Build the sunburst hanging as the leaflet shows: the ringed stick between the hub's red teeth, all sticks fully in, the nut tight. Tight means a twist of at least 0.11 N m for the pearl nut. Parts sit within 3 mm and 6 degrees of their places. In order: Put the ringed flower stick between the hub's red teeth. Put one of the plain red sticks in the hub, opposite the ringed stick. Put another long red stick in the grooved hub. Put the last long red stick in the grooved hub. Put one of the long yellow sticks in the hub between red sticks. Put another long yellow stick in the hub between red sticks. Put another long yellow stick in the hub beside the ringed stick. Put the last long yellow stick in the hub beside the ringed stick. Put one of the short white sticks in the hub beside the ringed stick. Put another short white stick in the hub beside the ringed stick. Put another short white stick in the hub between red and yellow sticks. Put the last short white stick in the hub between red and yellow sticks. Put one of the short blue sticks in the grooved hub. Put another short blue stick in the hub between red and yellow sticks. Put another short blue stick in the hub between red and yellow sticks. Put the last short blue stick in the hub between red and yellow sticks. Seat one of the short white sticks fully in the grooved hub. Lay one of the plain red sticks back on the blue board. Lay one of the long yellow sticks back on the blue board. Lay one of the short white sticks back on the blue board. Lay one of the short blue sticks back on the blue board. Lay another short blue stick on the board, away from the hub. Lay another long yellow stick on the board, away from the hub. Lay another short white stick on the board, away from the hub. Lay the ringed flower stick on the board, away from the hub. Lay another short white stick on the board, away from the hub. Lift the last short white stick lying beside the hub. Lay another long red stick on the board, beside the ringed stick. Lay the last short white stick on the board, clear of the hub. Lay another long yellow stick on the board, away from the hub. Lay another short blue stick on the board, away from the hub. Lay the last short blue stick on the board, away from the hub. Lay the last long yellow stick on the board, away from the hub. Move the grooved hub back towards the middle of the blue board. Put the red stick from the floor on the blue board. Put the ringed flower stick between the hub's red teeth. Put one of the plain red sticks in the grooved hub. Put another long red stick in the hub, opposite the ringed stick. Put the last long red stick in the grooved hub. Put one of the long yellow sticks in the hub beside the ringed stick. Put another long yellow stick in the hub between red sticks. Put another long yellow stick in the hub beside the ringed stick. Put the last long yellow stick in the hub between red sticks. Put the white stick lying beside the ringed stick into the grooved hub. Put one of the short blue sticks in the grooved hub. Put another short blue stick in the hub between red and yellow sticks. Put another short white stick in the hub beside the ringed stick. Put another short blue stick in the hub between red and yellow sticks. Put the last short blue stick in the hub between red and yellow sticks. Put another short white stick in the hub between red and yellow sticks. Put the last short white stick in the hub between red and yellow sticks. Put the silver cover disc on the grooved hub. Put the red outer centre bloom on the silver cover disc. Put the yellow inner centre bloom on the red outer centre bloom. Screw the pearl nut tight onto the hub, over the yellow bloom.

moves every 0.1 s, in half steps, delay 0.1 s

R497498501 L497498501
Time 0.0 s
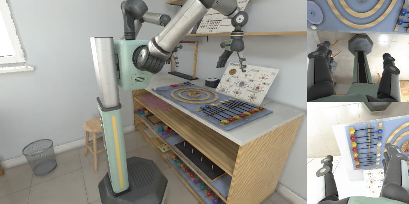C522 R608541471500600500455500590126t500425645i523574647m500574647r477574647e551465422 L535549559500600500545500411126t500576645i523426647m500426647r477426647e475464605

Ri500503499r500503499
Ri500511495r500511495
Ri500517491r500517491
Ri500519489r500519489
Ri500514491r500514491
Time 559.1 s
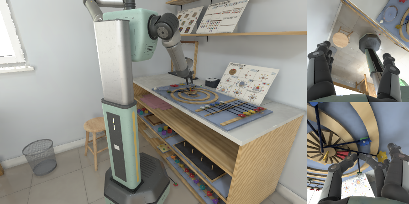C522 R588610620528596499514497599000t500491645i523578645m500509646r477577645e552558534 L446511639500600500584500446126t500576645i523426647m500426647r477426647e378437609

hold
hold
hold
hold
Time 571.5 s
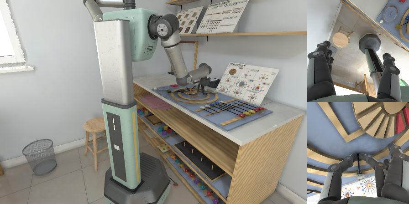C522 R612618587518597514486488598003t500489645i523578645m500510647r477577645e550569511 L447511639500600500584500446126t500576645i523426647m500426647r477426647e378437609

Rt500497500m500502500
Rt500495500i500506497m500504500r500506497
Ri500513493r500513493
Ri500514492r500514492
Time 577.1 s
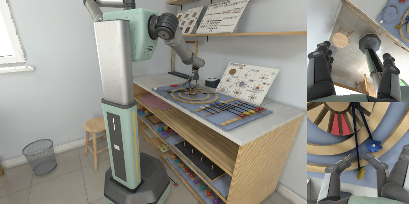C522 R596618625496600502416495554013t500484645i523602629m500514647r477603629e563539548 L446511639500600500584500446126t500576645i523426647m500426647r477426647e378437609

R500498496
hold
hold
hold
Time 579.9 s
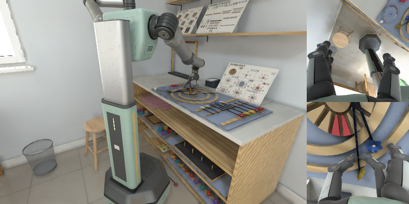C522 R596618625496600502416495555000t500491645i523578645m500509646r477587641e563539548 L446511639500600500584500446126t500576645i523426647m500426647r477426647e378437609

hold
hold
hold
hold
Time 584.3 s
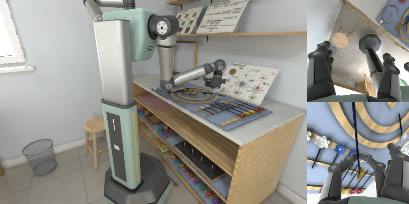C522 R615601524514594531545466583000t500491645i523578645m500509646r477587641e521575508 L446511639500600500584500446126t500576645i523426647m500426647r477426647e378437609

R516500382506550495500e498498505
R514502392506548495500e505496509
R513514406504542494500e509496518
R513526419502534495500e514494527
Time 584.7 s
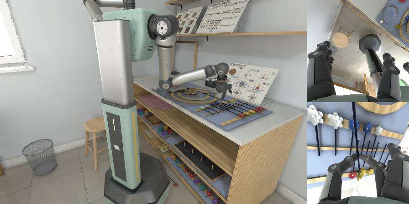C522 R619602497531591527572459556000t500491645i523578645m500509646r477587641e522574512 L447511639500600500584500446126t500576645i523426647m500426647r477426647e378437609

R509528439503526496500e515492526
R508526453501520497500
R505536470499514498500
R503548483499508498500
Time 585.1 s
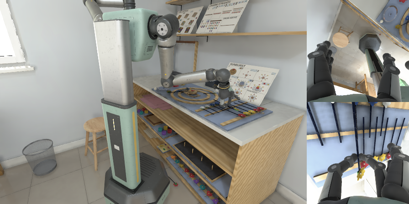C522 R620608487536590524579457544000t500491645i523578645m500509646r477587641e526572518 L447511639500600500584500446126t500576645i523426647m500426647r477426647e378437609

R499534494
R499512498
hold
hold
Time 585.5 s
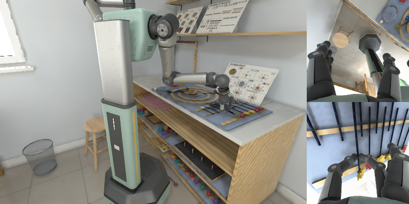C522 R621614486537590523579456542000t500491645i523578645m500509646r477587641e527570522 L447511639500600500584500446126t500576645i523426647m500426647r477426647e378437609

hold
hold
hold
R500500500
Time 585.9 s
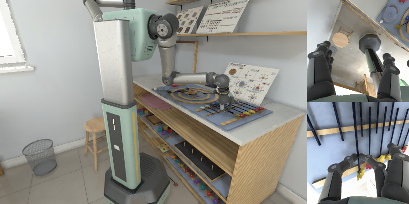C522 R621614486537590523579456542000t500491645i523578645m500509646r477587641e527570522 L447511639500600500584500446126t500576645i523426647m500426647r477426647e378437609

hold
hold
hold
hold
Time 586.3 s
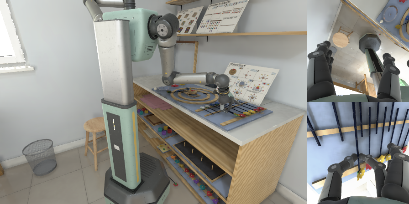C522 R621614486537590523579456543000t500491645i523578645m500509646r477587641e527570522 L447511639500600500584500446126t500576645i523426647m500426647r477426647e378437609

Rt500505498m500489495
hold
hold
hold
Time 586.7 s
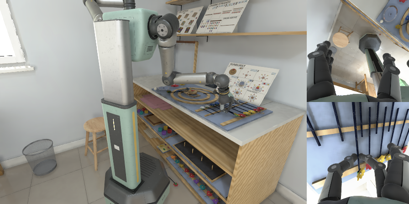C522 R621614486537590523579456543000t500491645i523578645m500509646r477587641e527570522 L447511639500600500584500446126t500576645i523426647m500426647r477426647e378437609

hold
hold
hold
hold
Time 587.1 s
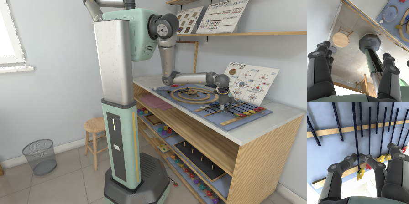C522 R621614486537590523579456543000t500491645i523578645m500509646r477587641e527570522 L447511639500600500584500446126t500576645i523426647m500426647r477426647e378437609

hold
hold
hold
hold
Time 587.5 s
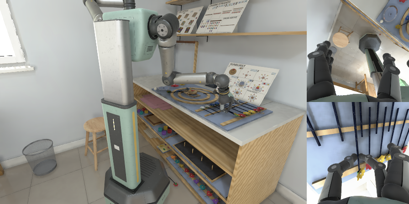C522 R621614486537590523579456543000t500491645i523578645m500509646r477587641e527570522 L447511639500600500584500446126t500576645i523426647m500426647r477426647e378437609

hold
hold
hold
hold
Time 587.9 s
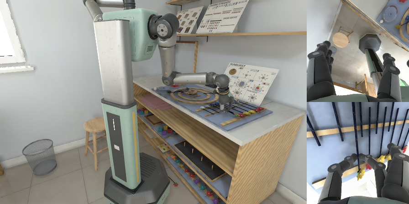C522 R621614486537590523579456543000t500491645i523578645m500509646r477587641e527570522 L447511639500600500584500446126t500576645i523426647m500426647r477426647e378437609

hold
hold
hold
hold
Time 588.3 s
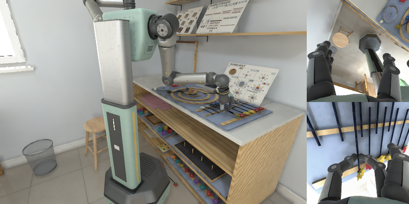C522 R621614486537590523579456543000t500491645i523578645m500509646r477587641e527570522 L447511639500600500584500446126t500576645i523426647m500426647r477426647e378437609

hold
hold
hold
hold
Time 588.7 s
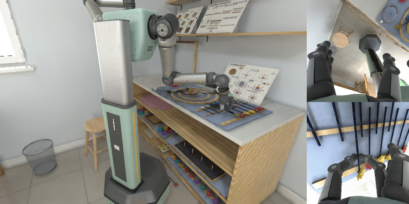C522 R621614486537590523579456543000t500491645i523578645m500509646r477587641e527570522 L447511639500600500584500446126t500576645i523426647m500426647r477426647e378437609

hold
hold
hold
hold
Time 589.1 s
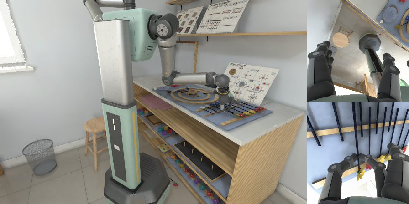C522 R621614486537590523579456543000t500491645i523578645m500509646r477587641e527570522 L447511639500600500584500446126t500576645i523426647m500426647r477426647e378437609

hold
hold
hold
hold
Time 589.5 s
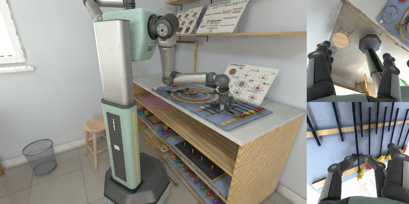C522 R621614486537590523579456543000t500491645i523578645m500509646r477587641e527570522 L447511639500600500584500446126t500576645i523426647m500426647r477426647e378437609

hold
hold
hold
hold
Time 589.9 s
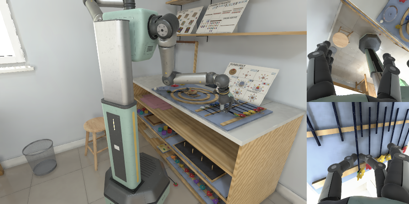C522 R621614486537590523579456543000t500491645i523578645m500509646r477587641e527570522 L447511639500600500584500446126t500576645i523426647m500426647r477426647e378437609

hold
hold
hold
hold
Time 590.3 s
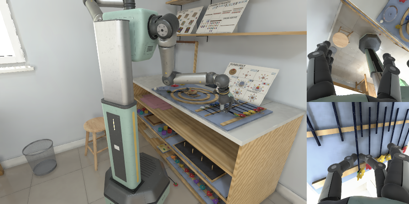C522 R621614486537590523579456543000t500491645i523578645m500509646r477587641e527570522 L447511639500600500584500446126t500576645i523426647m500426647r477426647e378437609

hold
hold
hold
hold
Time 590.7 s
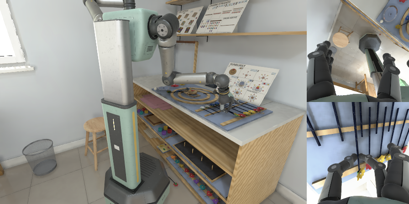C522 R621614486537590523579456543000t500491645i523578645m500509646r477587641e527570522 L447511639500600500584500446126t500576645i523426647m500426647r477426647e378437609

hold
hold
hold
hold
